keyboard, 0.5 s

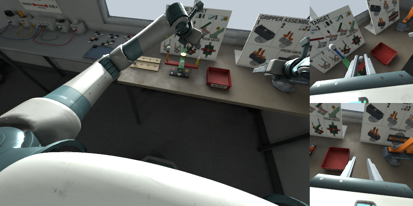R 536 411 450, 21 71 68, 96 0 -29, 44. L 223 363 603, 56 68 47, 64 0 -77, 23. Base. Camera 568, 0 84 54, 100 0 0

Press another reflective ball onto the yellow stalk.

L> d31 f29 w6 e5 x23
